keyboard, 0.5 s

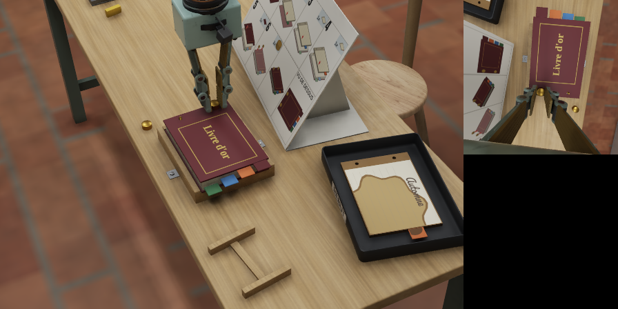R -92 1041 1296, 0 100 0, -93 0 -36, 22. Camera 1130, -3 68 73, 100 5 0

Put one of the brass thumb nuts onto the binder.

> e45 x12
